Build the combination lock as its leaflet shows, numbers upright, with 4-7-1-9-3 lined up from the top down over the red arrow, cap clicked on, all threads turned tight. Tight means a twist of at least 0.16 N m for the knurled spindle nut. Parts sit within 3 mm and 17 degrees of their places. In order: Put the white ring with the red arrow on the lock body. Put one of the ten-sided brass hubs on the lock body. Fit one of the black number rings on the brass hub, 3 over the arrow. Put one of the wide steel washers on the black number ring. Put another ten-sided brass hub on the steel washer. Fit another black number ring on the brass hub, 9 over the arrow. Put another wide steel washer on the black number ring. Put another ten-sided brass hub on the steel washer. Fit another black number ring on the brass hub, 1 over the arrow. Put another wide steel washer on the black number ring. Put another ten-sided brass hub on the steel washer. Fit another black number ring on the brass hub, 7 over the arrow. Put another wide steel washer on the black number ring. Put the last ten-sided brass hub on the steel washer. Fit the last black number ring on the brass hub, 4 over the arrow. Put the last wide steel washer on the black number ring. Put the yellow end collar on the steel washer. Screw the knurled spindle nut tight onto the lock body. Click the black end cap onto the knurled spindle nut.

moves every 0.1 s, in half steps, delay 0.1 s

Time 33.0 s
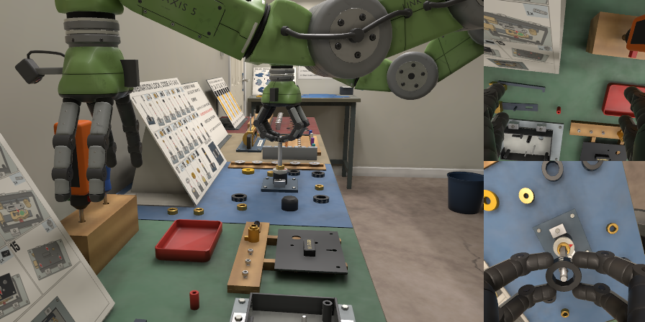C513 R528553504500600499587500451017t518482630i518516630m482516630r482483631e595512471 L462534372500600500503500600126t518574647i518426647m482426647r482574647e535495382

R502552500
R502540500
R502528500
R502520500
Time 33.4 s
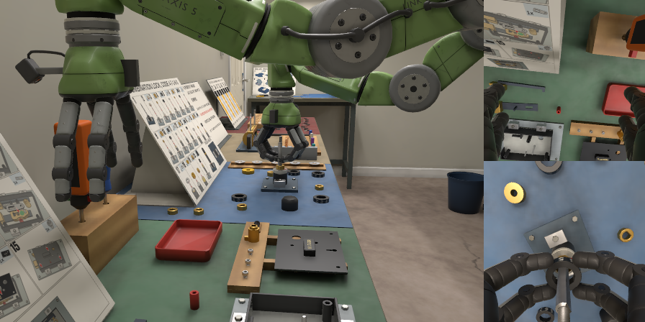C513 R528564504500600500587500451017t518482630i518516630m482516630r482483631e596516470 L462534372500600500503500600126t518574647i518426647m482426647r482574647e535495382

R504516499
R504514499i500497499m500498499r500504498
R502510500i500499500m500499500r500501500
Rt500499500i500501500m500501500r500499500
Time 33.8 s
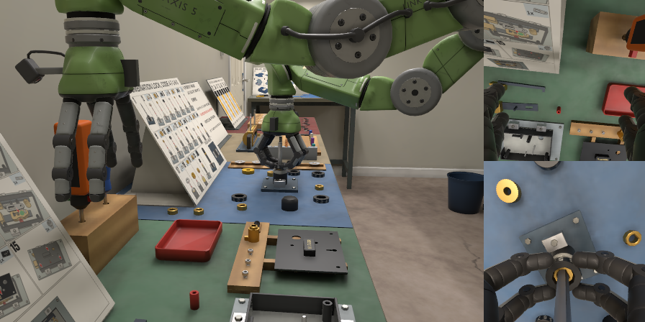C513 R528567504500600500587500452017t518483630i518515630m482515630r482484630e596517470 L462534372500600500503500600126t518574647i518426647m482426647r482574647e535495382

Rt500498500i500502500m500502500r500498500
Rt500497500i500503500m500502500r500497500
Rt500497500i500503500m500503500r500497500
Ri500503500m500503500r500497500
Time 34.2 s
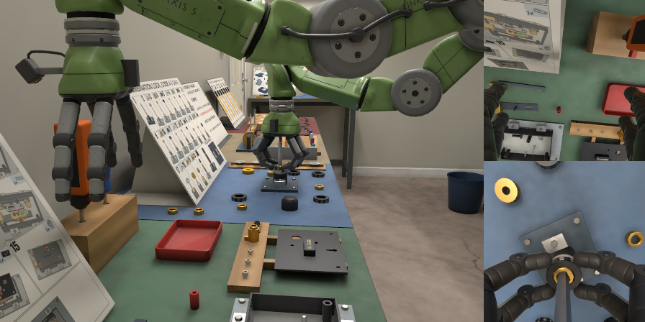C513 R528568504500600500587500452021t518480630i518518631m482517630r482481631e596517470 L462534372500600500503500600126t518574647i518426647m482426647r482574647e535495382

R502500500i500503500m500503500
R502496500t500499500i500503500m500503500r500498500
R502480500
R502458500
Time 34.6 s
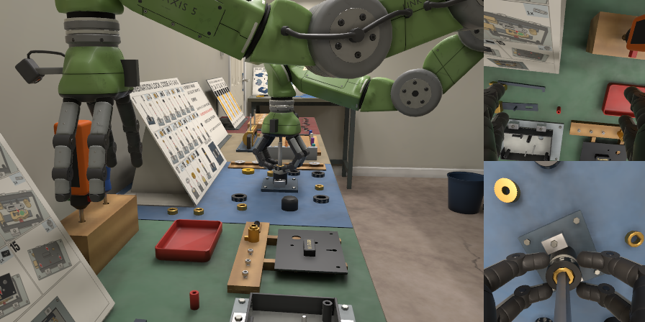C513 R528567504500600500587500452026t518479630i518521631m482521631r482479631e596517470 L462534372500600500503500600126t518574647i518426647m482426647r482574647e535495382

R502434500t500500501
R505424505500498500500
R515436520500494500500
R527460540500488500500
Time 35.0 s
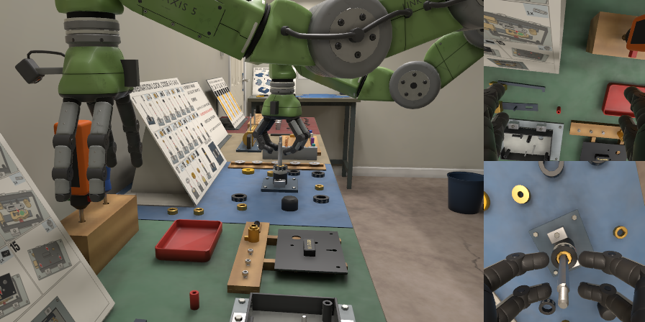C513 R528553504499600500588501453028t518478631i518522631m482522631r482478631e595511471 L462534372500600500503500600126t518574647i518426647m482426647r482574647e535495382

R540494560500486498500
R549520575500486498500
R554532580500484500500
R554536580502484500500
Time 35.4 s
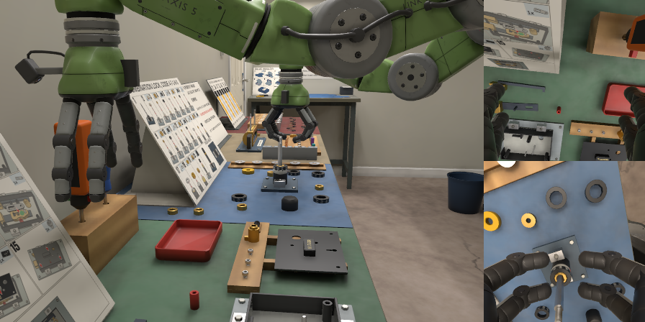C513 R537553518500600499592500462027t518478631i518522631m482522631r482478631e596510473 L462534372500600500503500600126t518574647i518426647m482426647r482574647e535495382

R554536578502484500500
R553536576502484500500
R552534579502486500500
R549534577502486500500
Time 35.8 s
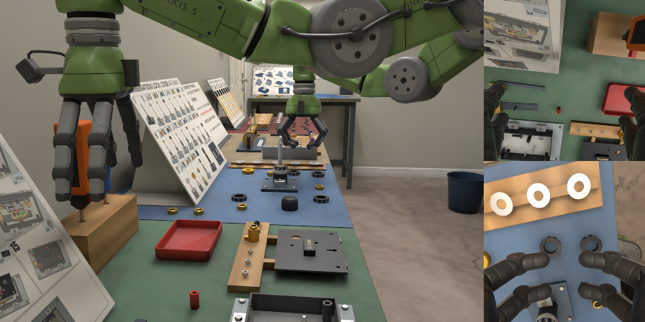C513 R548562536500600499596500473027t518478631i518522631m482522631r482478631e596512479 L462534372500600500503500600126t518574647i518426647m482426647r482574647e535495382

R546532569502484500500
R538528557504484499500
R527520540504486499500
R518510523502490500500
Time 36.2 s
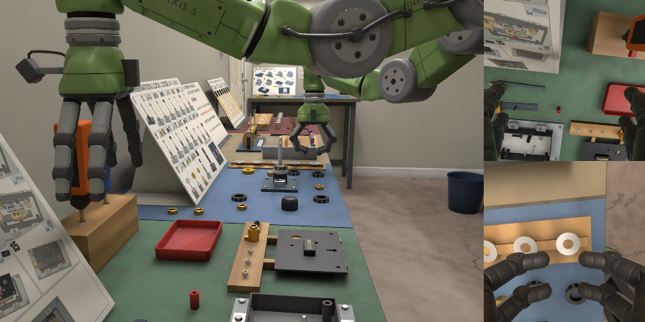C513 R556568550500600499599500484027t518478631i518522631m482522631r482478631e596512484 L462534373500600500503500600126t518574647i518426647m482426647r482574647e535495382

R510504509502494500500
R502500502
hold
hold
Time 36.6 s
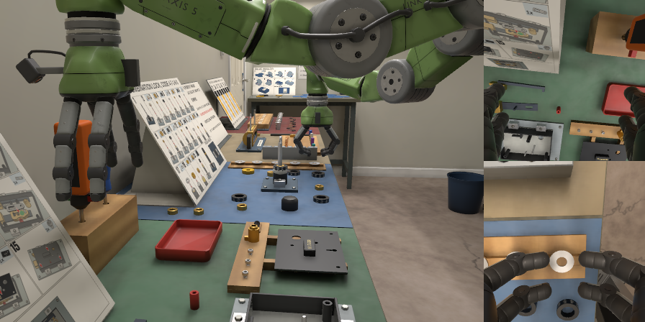C513 R558569552500600500599500488027t518478631i518522631m482522631r482478631e596512485 L462534373500600500503500600126t518574647i518426647m482426647r482574647e535495382

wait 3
R500498498
hold
hold
R500514498
R500526498
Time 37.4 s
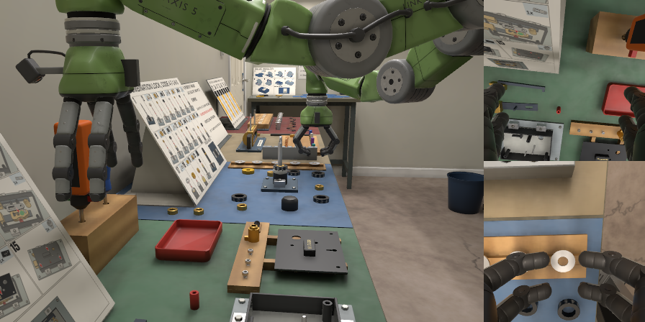C513 R558569552500600500599500488027t518478631i518522631m482522631r482478631e595513485 L462534373500600500503500600126t518574647i518426647m482426647r482574647e535495382

R500530500
R500526500500500502500
R502520498
R502512500
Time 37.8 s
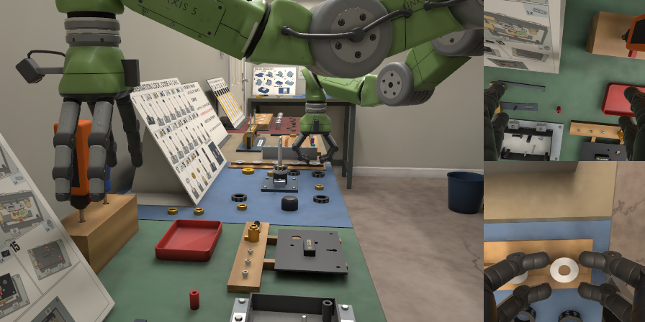C513 R557576552500600500599500488027t518478631i518522631m482522631r482478631e596514485 L462534373500600500503500600126t518574647i518426647m482426647r482574647e535495382

hold
R502500498
Rt500503500i500497500m500497500r500503500
Rt500505500i500495500m500495500r500505500
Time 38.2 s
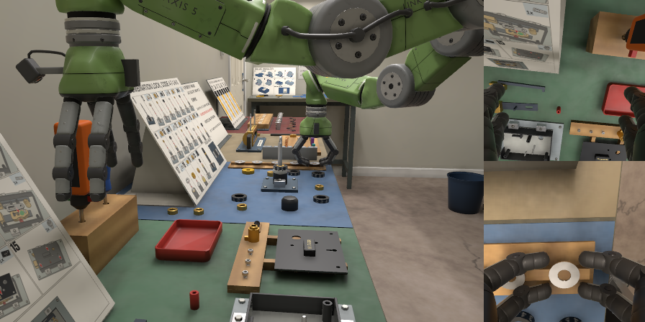C513 R557577552500600500599500488027t518478631i518522631m482522631r482478631e596515485 L462534373500600500503500600126t518574647i518426647m482426647r482574647e535495382

Rt500505500i500495500m500495500r500505500
Rt500504500i500495500m500495500r500505500
Ri500495500m500495500r500505500
Rt500502500i500495500m500495500r500505500
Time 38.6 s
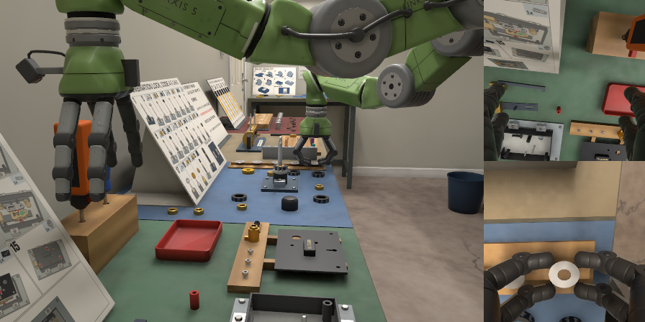C513 R557577552500600500599500488016t518484631i518516631m482516631r482484631e596515485 L462534373500600500503500600126t518574647i518426647m482426647r482574647e535495382

Rt500503500i500495500m500495500r500505500
Rt500504500i500495500m500495500r500505500
Rt500504500i500500499m500500499r500500499
R502500500t500500498i500497498m500497498r500503498
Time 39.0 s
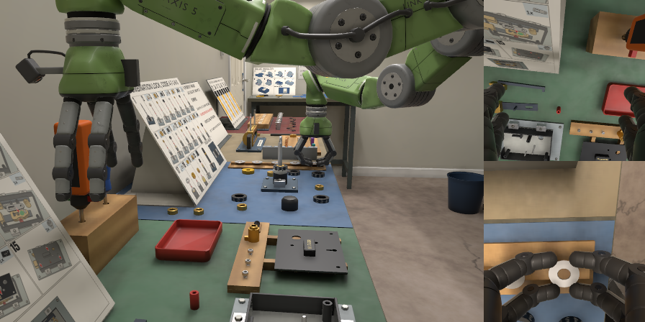C513 R557577552500600500599500488009t518487631i518512631m482512631r482488631e596515485 L462534373500600500503500600126t518574647i518426647m482426647r482574647e535495382

R502498500t500501498i500495497m500496497r500505497
R502490498t500500498i500496498m500496498r500504498
R499476494t500502499i500496499m500496499r500504499
R488460480i500497499
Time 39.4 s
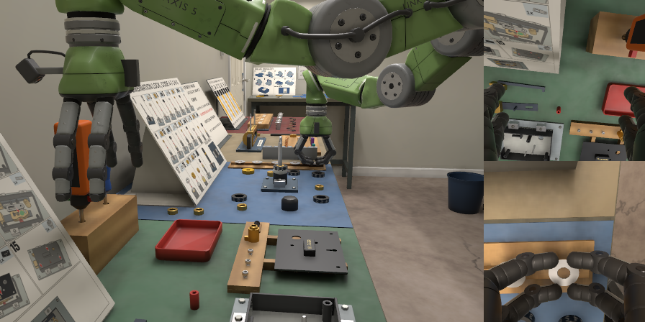C513 R557575552500600500599500488007t518487630i518510630m482510629r482489630e596514484 L462534373500600500503500600126t518574647i518426647m482426647r482574647e535495382

R478448463m500497499r500504499
R469438446t500502499i500496498m500496498
R461432436
R456432428r500504498
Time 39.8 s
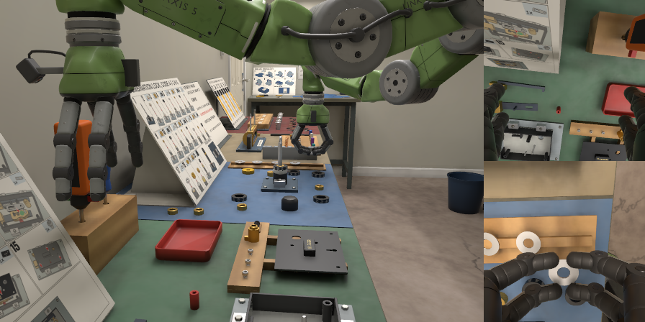C513 R552564543499600501599501488006t518488630i518510630m482509630r482490630e596511479 L462534373500600500503500600126t518574647i518426647m482426647r482574647e535495382

R455438424t500502499
R453444423
R450448421
R450454419
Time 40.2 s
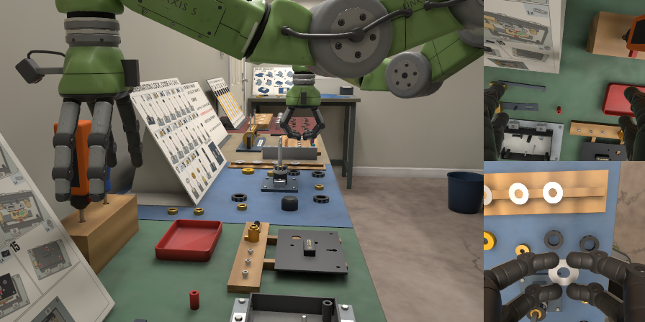C513 R542551527500600501599501488006t519488630i518510630m482509630r482490630e596507474 L462534372500600500503500600126t518574647i518426647m482426647r482574647e535495382

R450462417
R453474423e492476489 Le500502500
R458484432e492478491 Le500504500
R471492450
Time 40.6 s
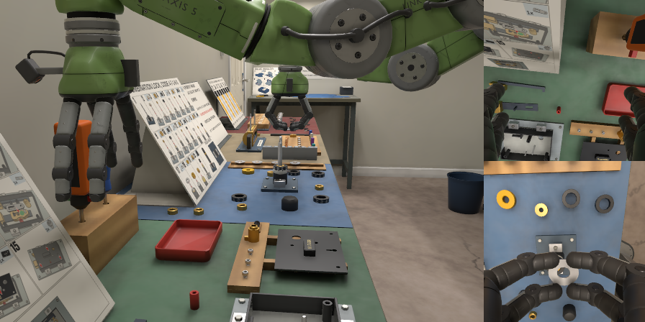C513 R531543510500600501599500488006t519488630i518510630m482509630r482490630e595503471 L462534372500600500503500600126t518574647i518426647m482426647r482574647e535495382

R483496468
R493496485
hold
R502500500
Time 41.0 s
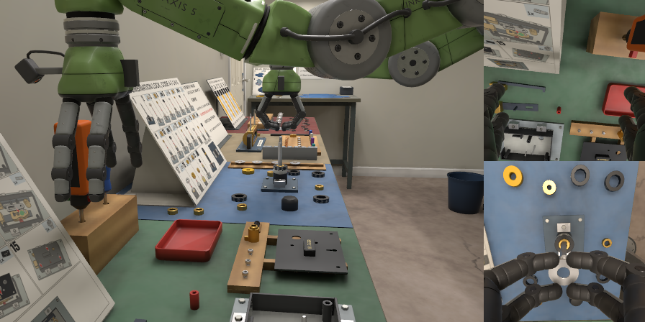C513 R528543503500600501599500488006t519488630i518510630m482509630r482490630e594502471 L462534372500600500503500600126t518574647i518426647m482426647r482574647e535495382

hold
R502500500
R502508500502500500500
R502518500
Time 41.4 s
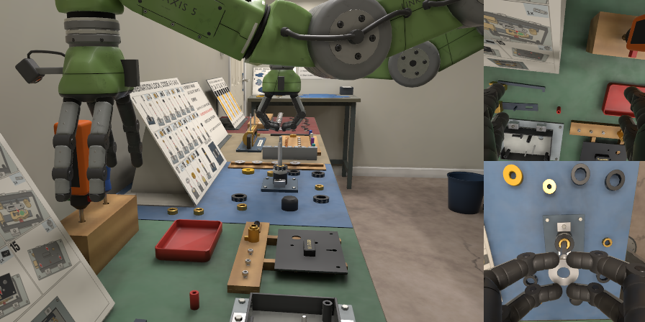C513 R528543504500600501599500488006t519488630i518510630m482509630r482490630e594503471 L462534372500600500503500600126t518574647i518426647m482426647r482574647e535495382

R502524500502500500500
R502524500
R502524500
R502524500
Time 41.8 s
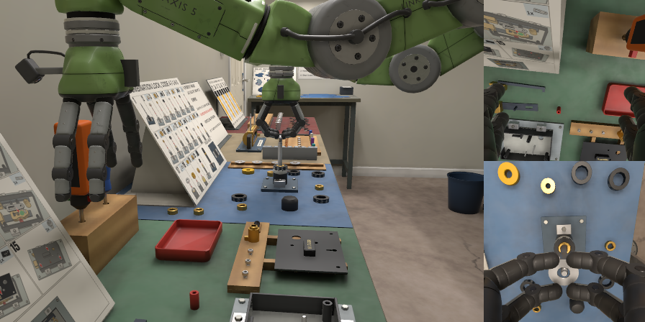C513 R527549504500600502599500488006t519488630i518510630m482509630r482490630e595506471 L462534372500600500503500600126t518574647i518426647m482426647r482574647e535495382

R502522500
R502522500
R502528500
R502542502
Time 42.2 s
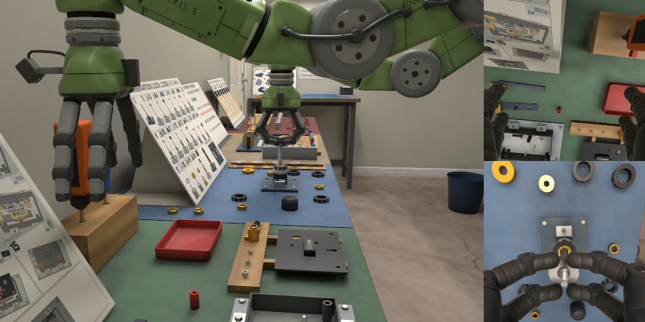C513 R528554503500600502599500488006t519488630i518510630m482509630r482490630e595509470 L462534372500600500503500600126t518574647i518426647m482426647r482574647e535495382

R502542502
R502542500
R502534500502500502500
R504526499i500496499
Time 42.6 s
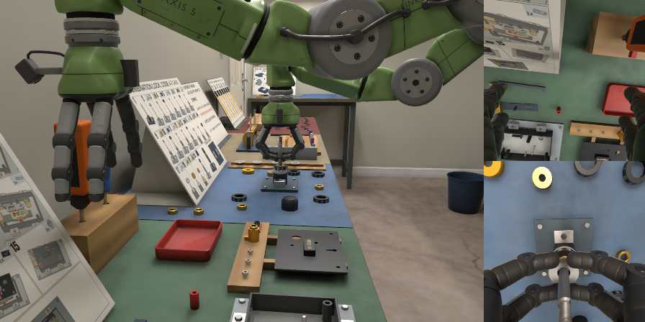C513 R527563503500600502599500488006t519488630i518510630m482509630r482490630e596513470 L462534372500600500503500600126t518574647i518426647m482426647r482574647e535495382

R502514502t500499500i500499499m500500499r500501499
R502506502t500495501i500506500m500506500r500494500
Rt500492501i500510501m500511501r500490501
Rt500492501i500510501m500512501r500489501
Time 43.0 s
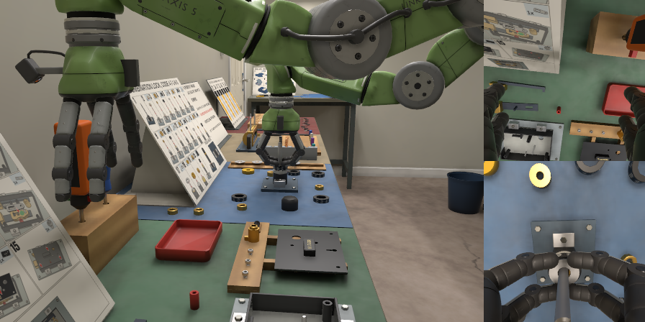C513 R528566504500600502599500488013t519484630i518514630m482513630r482486630e597514470 L462534372500600500503500600126t518574647i518426647m482426647r482574647e535495382

Ri500507501m500508501r500493501
Ri500503500
Rm500501500
hold
R502490500t500498500i500502500m500502500r500498500
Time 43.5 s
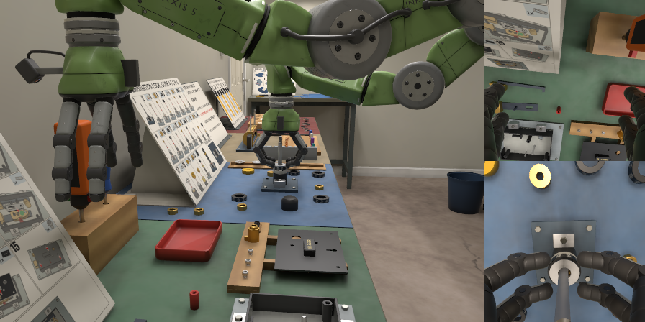C513 R528565504500600502599500488025t519479631i518520631m482521630r482480631e597514470 L462534372500600500503500600126t518574647i518426647m482426647r482574647e535495382

R502474500
R502452500
R502430498
R496418490498502500500
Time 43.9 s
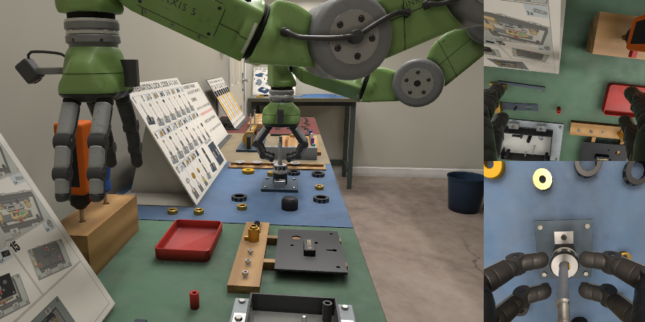C513 R528558504500600502599501488029t519477631i518522631m482523631r482478631e596510470 L462534372500600500503500600126t518574647i518426647m482426647r482574647e535495382

R488422474498508500500
R474450454500514498500
R462496431500516498500
R454528420498516500500
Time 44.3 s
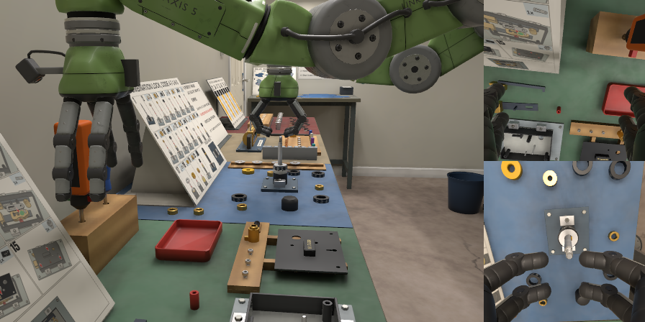C513 R523545496500600502598501481029t519477631i518522631m482523631r482478631e592506470 L462534372500600500503500600126t518574647i518426647m482426647r482574647e535495382

R454542420498516500500
R457548424498516500500
R459554426498516502500
R459556424498516502500
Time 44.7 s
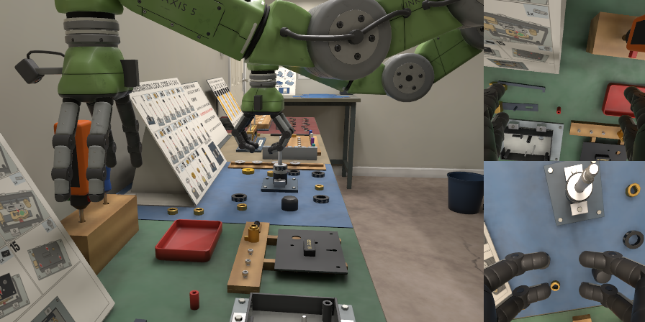C513 R514555479501600502595500469029t519477631i518522631m482523631r482478631e586512467 L462534372500600500503500600126t518574647i518426647m482426647r482574647e535495382

R459556426498516502500
R462552431498516502500
R465548439496516503500
R474538452497516505500
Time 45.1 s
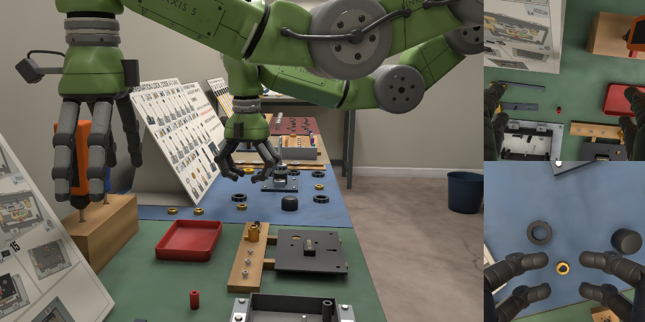C513 R505567464501600501591499458029t519477631i518522631m482523631r482478631e580516464 L462534372500600500503500600126t518574647i518426647m482426647r482574647e535495382

R482524466499514504500
R493512481498510502500
R499504492
hold
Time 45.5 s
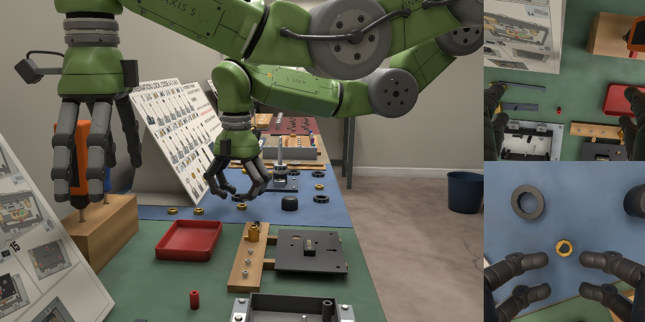C513 R501571457500600500587500450029t519477631i518522631m482523631r482478631e578517462 L462534372500600500503500600126t518574647i518426647m482426647r482574647e535495382

hold
hold
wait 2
R505498503
hold
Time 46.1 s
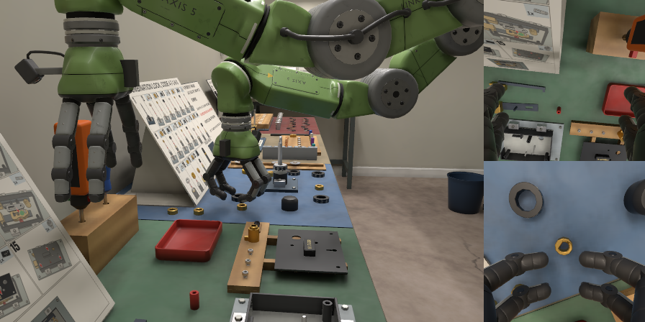C513 R501572457500600500587500450029t519477631i518522631m482523631r482478631e578517463 L462534372500600500503500600126t518574647i518426647m482426647r482574647e535495382

hold
R502500500
hold
R502502500
R504512501500498500500
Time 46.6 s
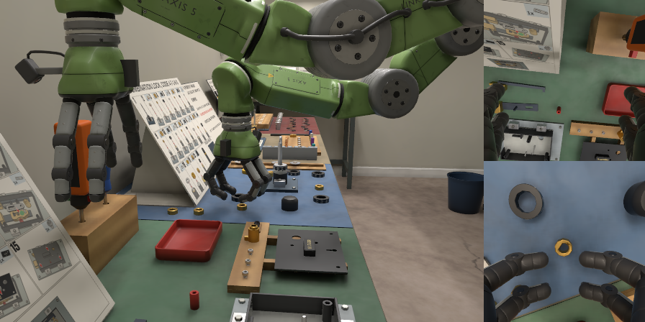C513 R501572457500600500587500450029t519477631i518522631m482523631r482478631e578517463 L462534372500600500503500600126t518574647i518426647m482426647r482574647e535495382

R505524503500496500500
R503528504
R502526502
R502518502
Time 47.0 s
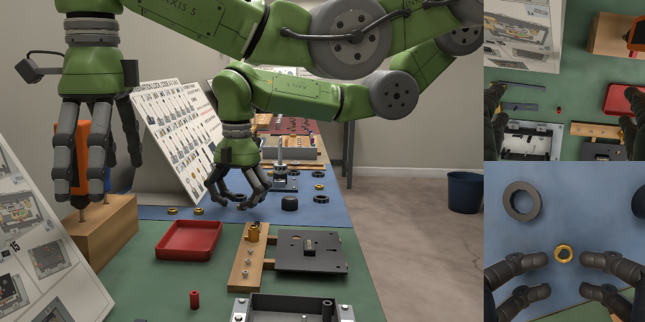C513 R502577457501600500587500452029t519477631i518522631m482523631r482478631e578518463 L462534372500600500503500600126t518574647i518426647m482426647r482574647e535495382

R502512500t500504500i500497500m500497500r500503500
Rt500506500i500495500m500495500r500505500
Ri500495500r500505500
R504500501i500495500m500495500r500505500
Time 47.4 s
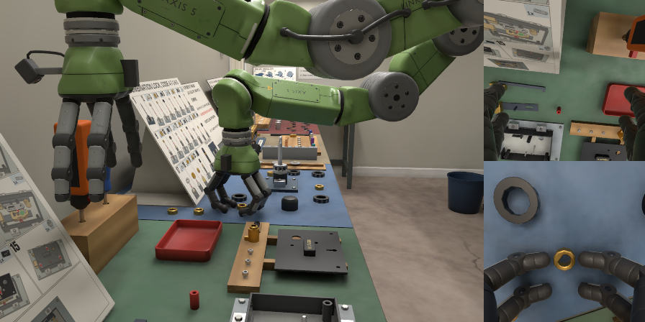C513 R501579457500600500587500452022t519482631i518519631m482520631r482481631e578519463 L462534372500600500503500600126t518574647i518426647m482426647r482574647e535495382

Rt500502500i500495500m500495500r500505500
Rt500497500i500500499m500495500r500505500
Ri500501500m500495500r500505500
Rm500495500r500505500
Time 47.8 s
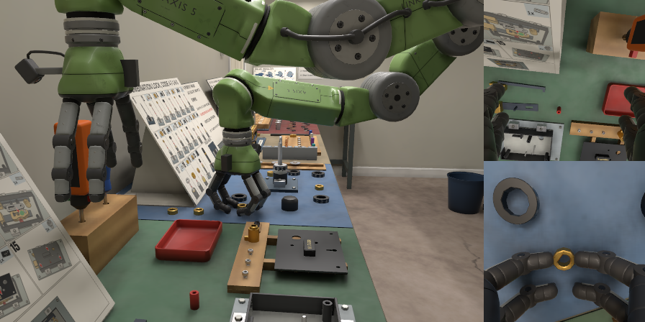C513 R502579457500600500587500452019t519482631i518517631m482514631r482486631e579519463 L462534372500600500503500600126t518574647i518426647m482426647r482574647e535495382

Rm500495500r500505500
Rm500495500r500505500
Rm500495500r500505500
Rm500495500r500505500
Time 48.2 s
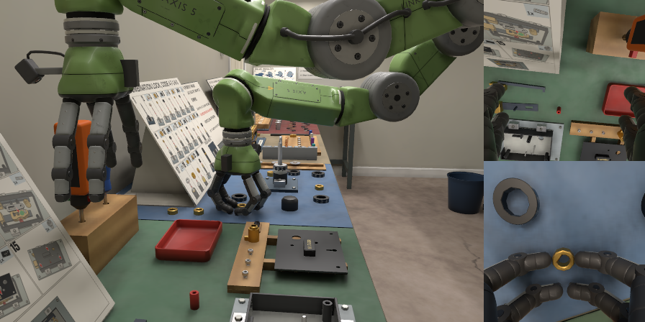C513 R502579457500600500587500451022t519480631i518518631m482509630r482492630e579519463 L462534372500600500503500600126t518574647i518426647m482426647r482574647e535495382

Rt500504499i500498499m500499499r500501499
Rt500506499i500494498m500497498r500503498
R502498500m500496498r500504498
R502490502t500504499m500496498r500504498
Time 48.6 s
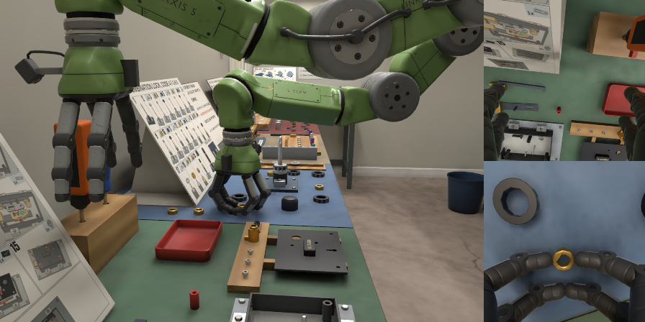C513 R502579457500600500587500451017t519483630i518517630m482507630r482494630e579519463 L462534372500600500503500600126t518574647i518426647m482426647r482574647e535495382

R505478503
R511462516500512500500i500495498
R517452530500526500500
R521448541500542500500
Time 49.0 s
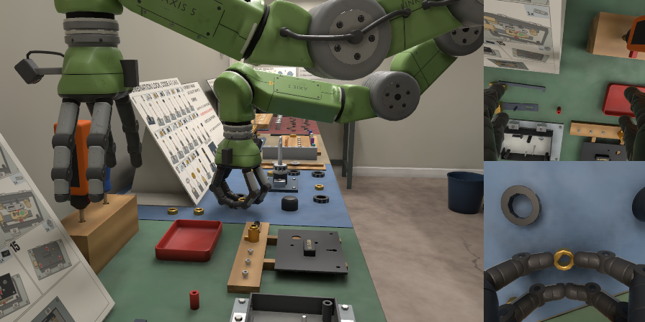C513 R503573460500600500584500446017t519483631i518516630m482506630r482494630e580518464 L462534372500600500503500600126t518574647i518426647m482426647r482574647e535495382

R524446547500556500500
R527446550500568500500
R527446552500576498500
R527450552500580498500
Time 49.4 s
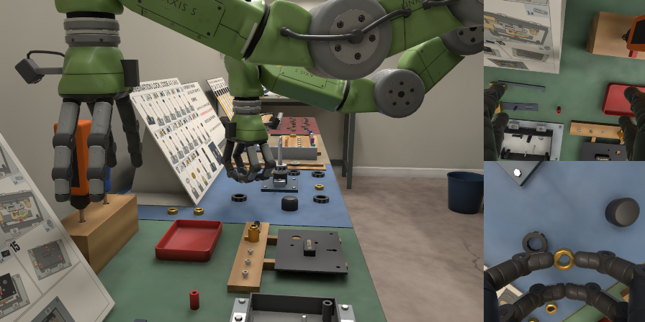C513 R508562470499600500553500415017t519483631i518516630m482506630r482494630e583517466 L462534372500600500503500600126t518574647i518426647m482426647r482574647e535495382

R529452554500580498500
R530456558502578498500
R530458560502578498500
R533462561500578498500
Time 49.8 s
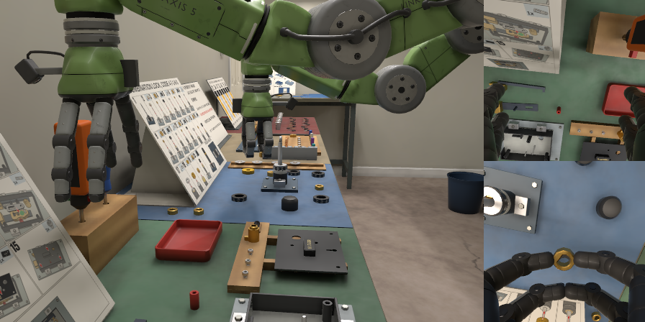C513 R513552482499600500498500400017t519483631i518516630m482506630r482494630e586514469 L462534372500600500503500600126t518574647i518426647m482426647r482574647e535495382

R533464563500580498500
R533470563502580498500
R535476563502576498500
R535482563500570500500
